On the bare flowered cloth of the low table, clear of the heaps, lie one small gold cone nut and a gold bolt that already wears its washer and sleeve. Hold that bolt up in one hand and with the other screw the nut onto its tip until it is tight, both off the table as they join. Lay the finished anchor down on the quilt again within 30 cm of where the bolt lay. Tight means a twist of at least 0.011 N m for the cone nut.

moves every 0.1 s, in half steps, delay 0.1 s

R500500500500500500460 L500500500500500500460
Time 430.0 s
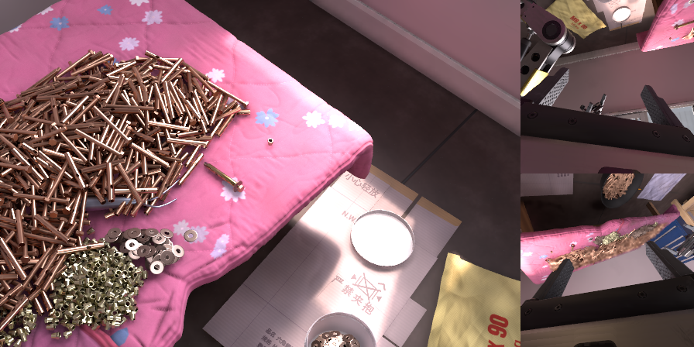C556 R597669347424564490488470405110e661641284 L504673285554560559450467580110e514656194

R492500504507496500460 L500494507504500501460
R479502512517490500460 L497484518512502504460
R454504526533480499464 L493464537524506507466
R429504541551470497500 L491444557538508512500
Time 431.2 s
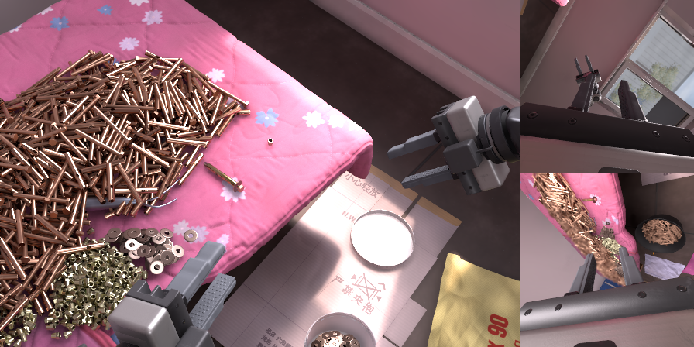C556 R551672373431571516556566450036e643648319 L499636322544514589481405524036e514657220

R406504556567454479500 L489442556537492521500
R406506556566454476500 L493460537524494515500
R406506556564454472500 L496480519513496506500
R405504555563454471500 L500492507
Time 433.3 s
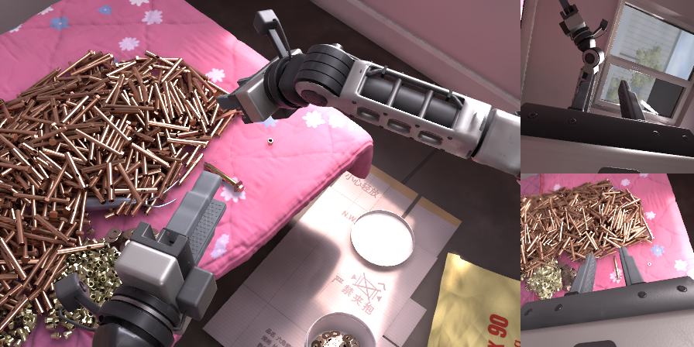C556 R498675405447571546565500576036e592634347 L497626331539500592492400504036e503653220

Le467486481
hold
hold
hold
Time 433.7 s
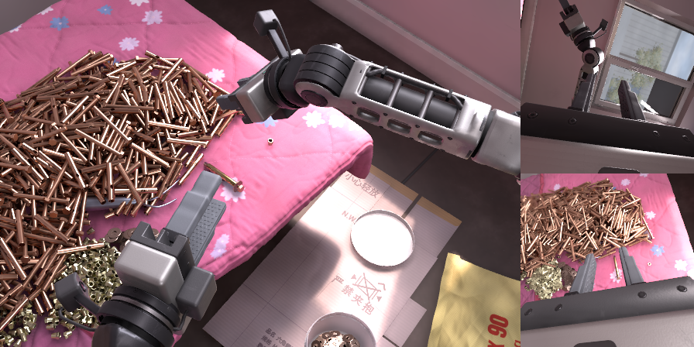C556 R498675405447571546565500576036e592634347 L497626331539500592492400504036e499651217

R500502500 L500502500
R500508500e502508501 L500510500e500508500
R500520500e502518501 L500520500e500520500
R500530500e502530501 L500530500e500530500
R500538500e500538500 L500538500e500538500
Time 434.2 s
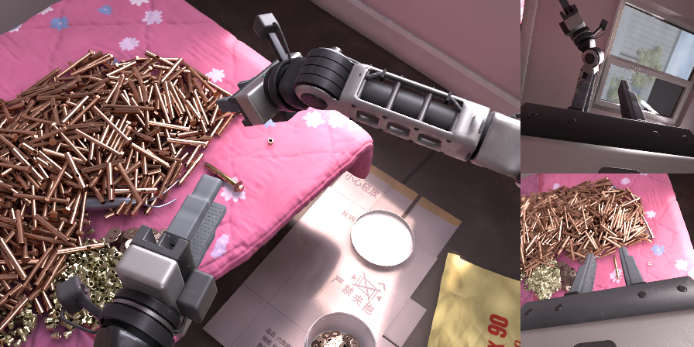C556 R498678405447571546565500576036e592637347 L497629331539500592492400504036e499655217

R500546500e500544497 L500546500e503542500
R500552500e498544496 L500552500e506544499
R500546500e498542499 L500546500e503542500
R500542500e500540500 L500540500e499540502
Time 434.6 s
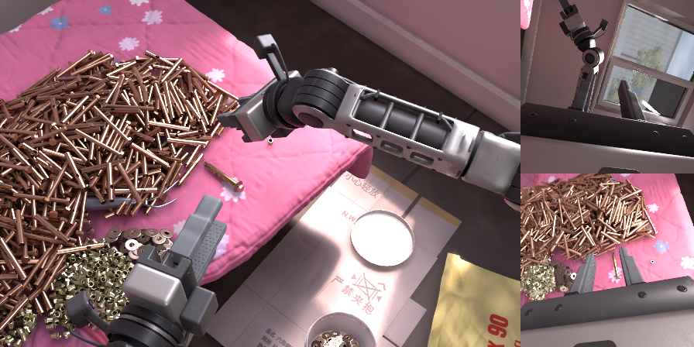C556 R498688405447571546565500576036e592647347 L497640331539500592492400504036e500665217

R500538500e502540501 L500538500e497540500
R500540500e502542501 L500542500e498540499
R500542500e500542500 L500542500e500542500
R500544500e500542500 L498542499e502542501
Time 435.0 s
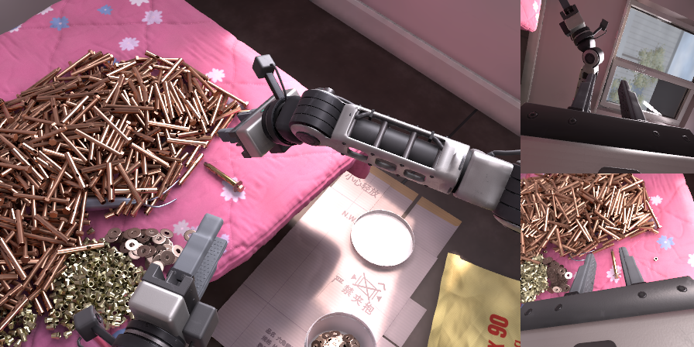C556 R498697405447571546565500576036e592656347 L497649331539500592492400504036e500674217

R500544500e500542500 L500542500e502542501
R500540500e500542500 L500540500e499540502
R500538500e500542500 L500540500e497540500
R500542500e500542500 L500542500e500542500
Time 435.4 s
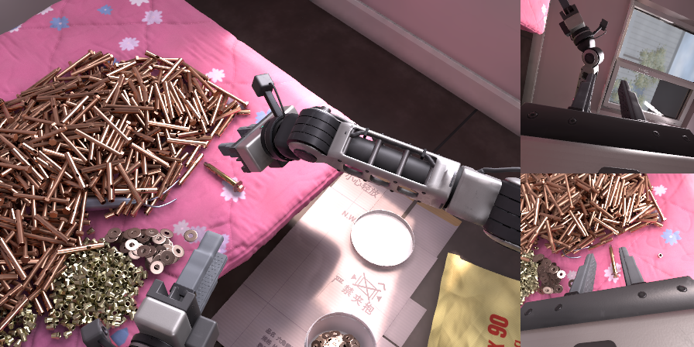C556 R498706405447571546565500576036e592665347 L497658331539500592492400504036e500683217

R500542500e500542500 L500542500e500542500
R500542500e500542500 L500542500e500542500
R500542500e500542500 L500542500e500542500
R500542500e500542500 L500542500e500542500
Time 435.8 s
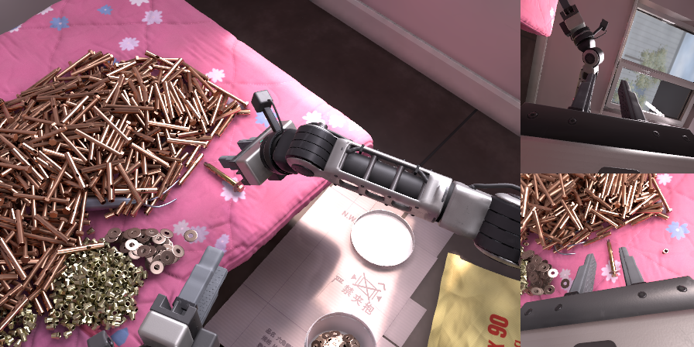C556 R498716405447571546565500576036e592675347 L497667331539500592492400504036e500693217

R500540500e500542500 L500542500e500540500
R500538500e500540500 L500538500e499540502
R500534500e502538501 L500532500e496538502
R500524500e502534504 L500522500e493532503
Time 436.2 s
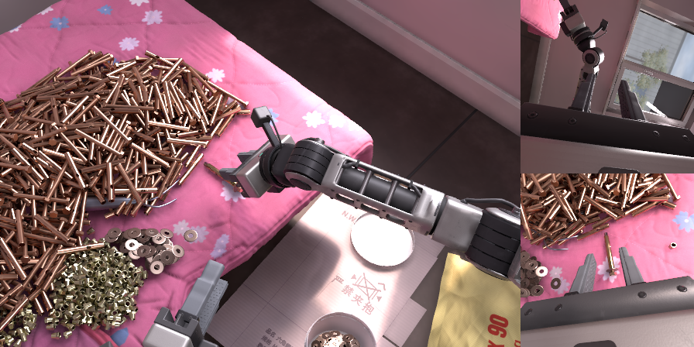C556 R498725405447571546565500576036e592684347 L497676331539500592492400504036e500701217

R500510500e503518502 L500512500e496518502
R500502500
hold
hold
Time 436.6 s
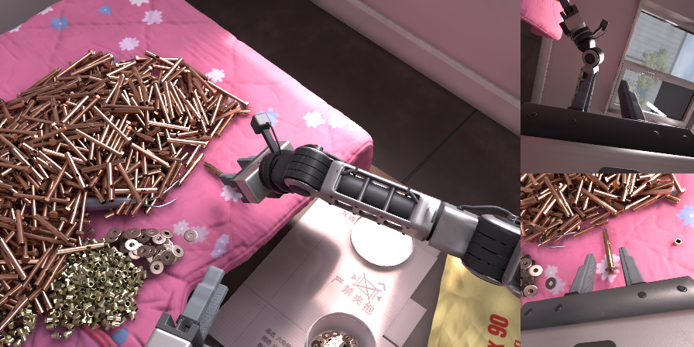C556 R498727405447571546565500576036e592686348 L497678331539500592492400504036e499704217

hold
L500502500
R496504502500500500494
R494512505
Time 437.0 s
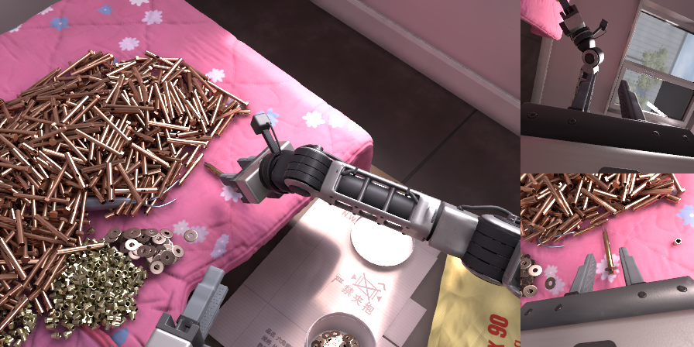C556 R498727405447571546565500576034e592686347 L497678331539500592492400504036e499704217

R487520511
R480532515
R478534517499500502500
R484530513
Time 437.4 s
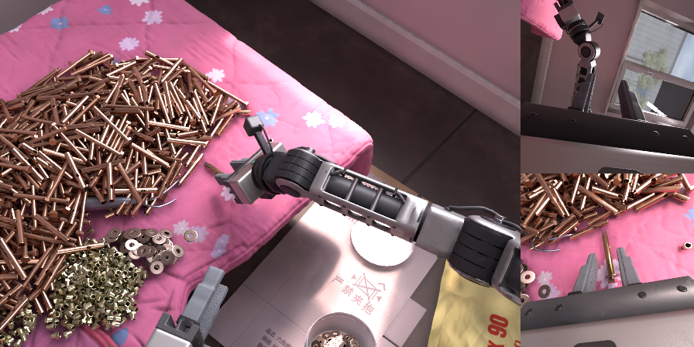C556 R494733408446571546565500576030e585684346 L497678331539500592492400504036e499704217

R493520507
R496512502
R500506500
hold
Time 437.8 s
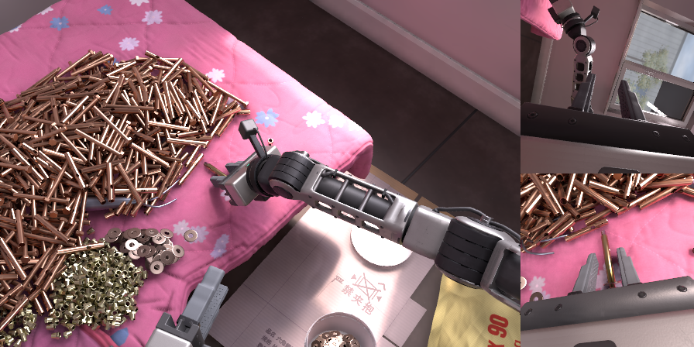C556 R493736409446571546565501576030e582683345 L497678331539500592492400504036e499704217

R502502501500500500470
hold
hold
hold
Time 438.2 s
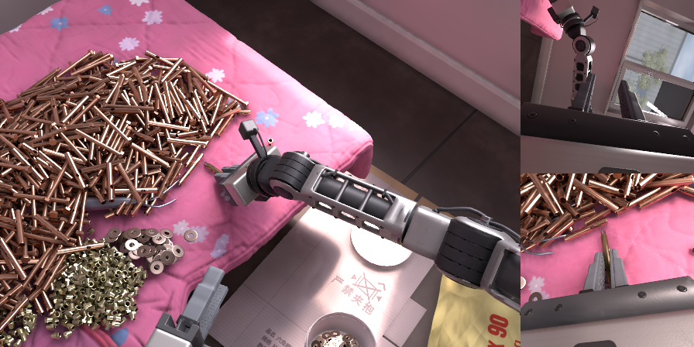C556 R493737409446571546565501576010e582683345 L497678331539500592492400504036e499704217

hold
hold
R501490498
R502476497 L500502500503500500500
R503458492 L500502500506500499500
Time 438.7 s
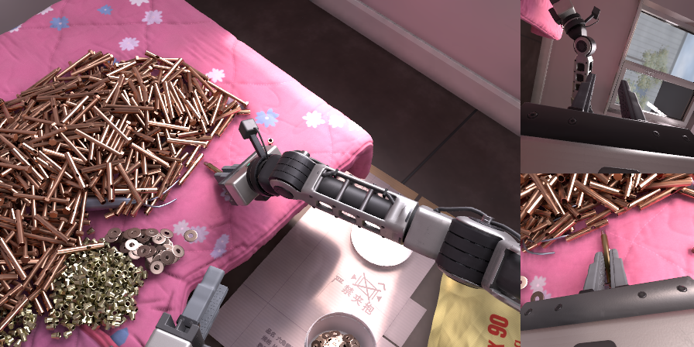C556 R494734408446571546565501576009e584684346 L497679331539499592492400503036e500704217

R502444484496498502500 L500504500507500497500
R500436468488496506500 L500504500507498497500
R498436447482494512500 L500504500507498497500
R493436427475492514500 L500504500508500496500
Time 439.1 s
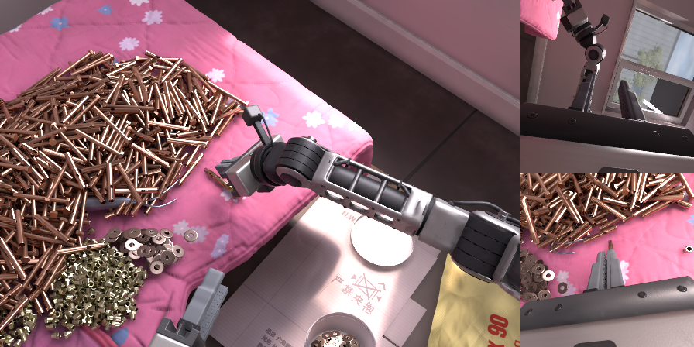C556 R494721401442571539563509577000e590684348 L497679331538494592490401498036e503705217

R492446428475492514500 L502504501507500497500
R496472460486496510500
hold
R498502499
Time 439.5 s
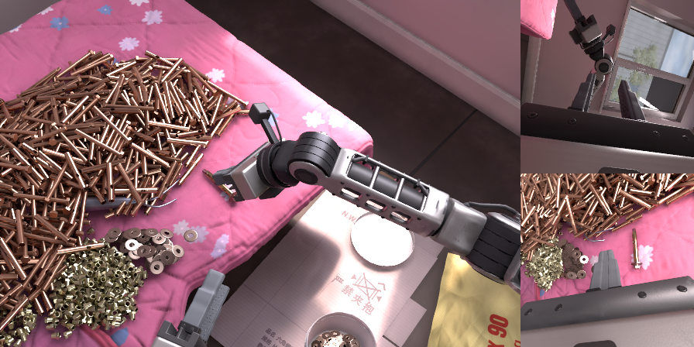C556 R493713392436571529560522577000e594686348 L497680331538491592489401495036e505706218

hold
R500504503501500498530
R504516512505504496500
R503532520510508493500
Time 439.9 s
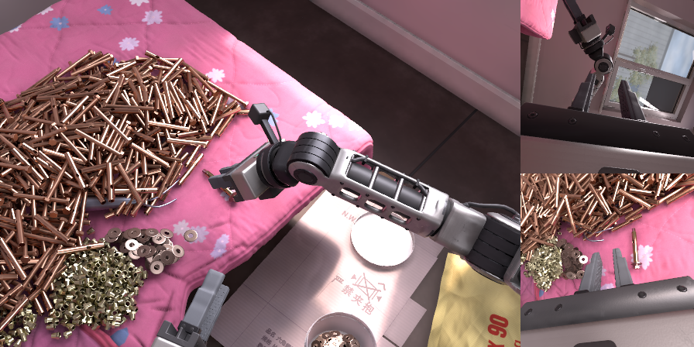C556 R493715393437571531561520577030e593686348 L497680331538491592489401495036e505706218

R505552528515512489500
R505564538519516487500
R502568538519514487500
R498562533515512489500
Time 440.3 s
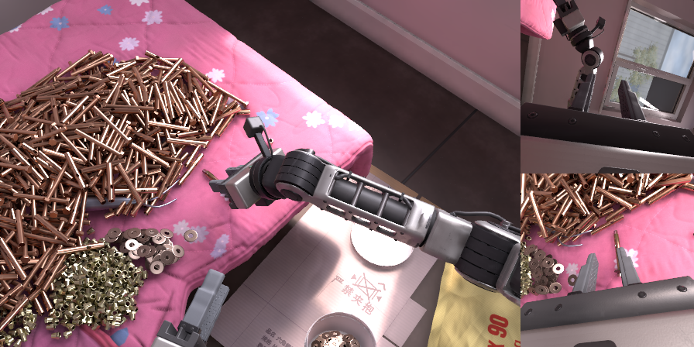C556 R494728400447571546569505572030e588687345 L497680331538491592489401495036e504706218

R493548524509508494500
R490532515
R495518507
R499510502
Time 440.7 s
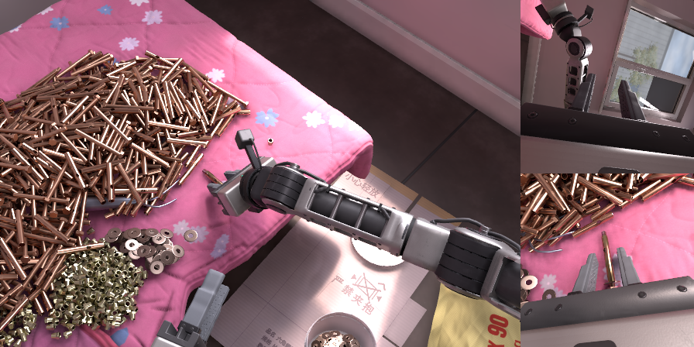C556 R492736404451571551572500570030e582686342 L497680331538491592489401495036e504706218

R500504500
hold
R500500500500500500470
hold
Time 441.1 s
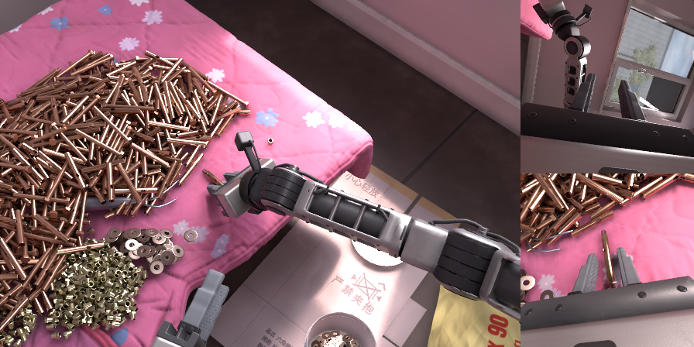C556 R492736404451571551572500570010e582686342 L497680331538491592489401495036e504706218

hold
hold
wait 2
R500490500
R501478498
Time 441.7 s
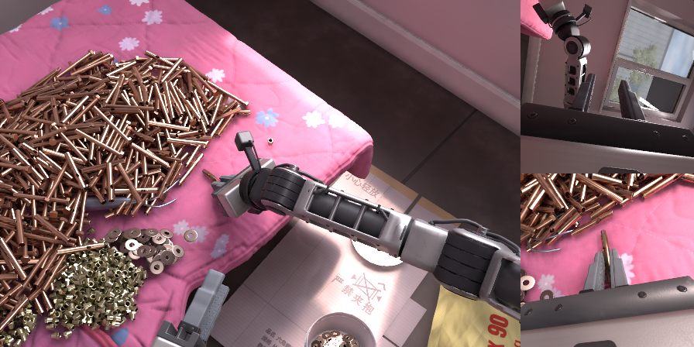C556 R492736404451571551572500570009e582686342 L497680331538491592489401495036e505706218

R503462495
R504448488496498502500
R500436468491494506500
R499432450487492508500
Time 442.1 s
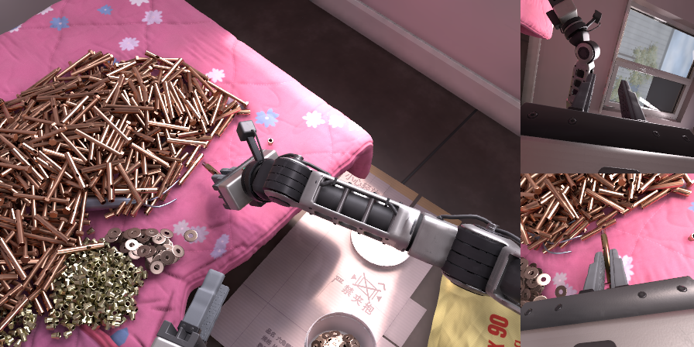C556 R493725400448571547570504571009e587687345 L497680331538491592489401495036e505706218

R496432433482488512500
R492432421478486517500e530502509
R492432418476486517500
R493432417477486515500
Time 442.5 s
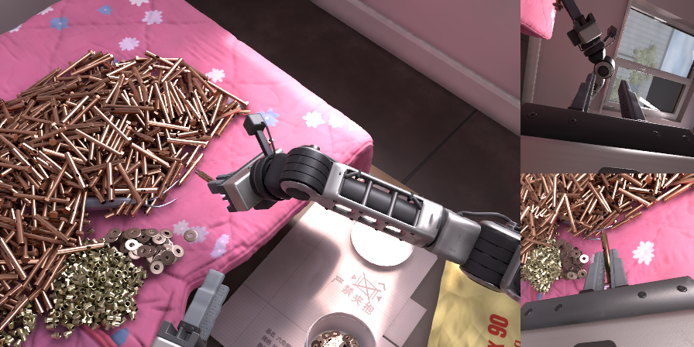C556 R492710384437571531562522575009e593687346 L497680331538491592489401495036e505706218

R493432417477484515500 L500500500497500500500
R492432415476484517500
R493430414476484517500 L500498500
R493428414474486516500 L502500504
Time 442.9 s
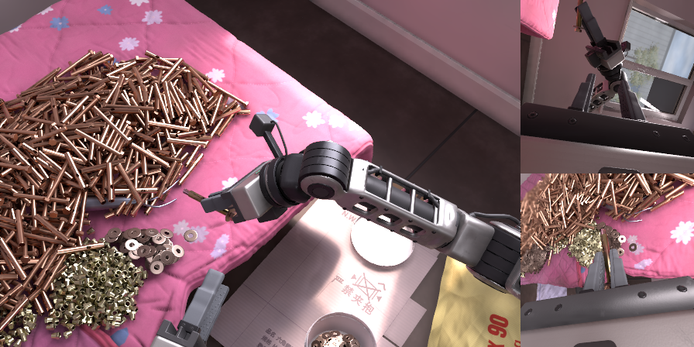C556 R490695366426566511549542576009e595689346 L497680331538492592489401496036e504706218

R494430419475486514500 L507498515
R495438428480486515500 L512498528
R497454446485490511500 L517496542
R497474466490494507500 L520494548
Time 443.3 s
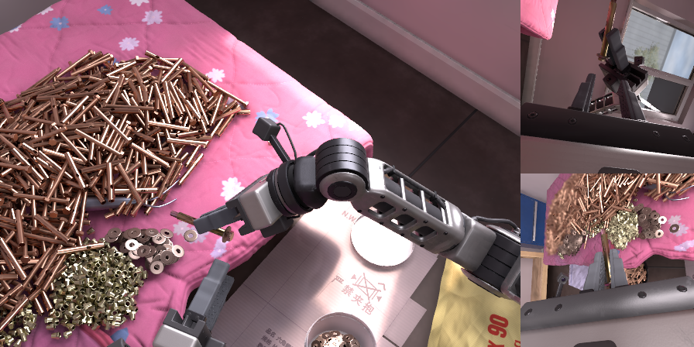C556 R489682350420559494538558572009e593689344 L500679337538492592489401496036e504705223

R499486484 L517496542
L512498531
L508500520
L505498511
